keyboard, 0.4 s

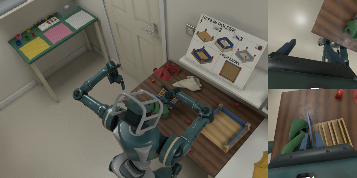R -14 1558 1107, -51 78 36, 57 -1 82, 20. L -328 1411 1159, -1 100 0, 81 1 -59, 110. Base. Camera 2369, -11 78 61, 99 14 0

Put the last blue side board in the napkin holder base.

R> x20
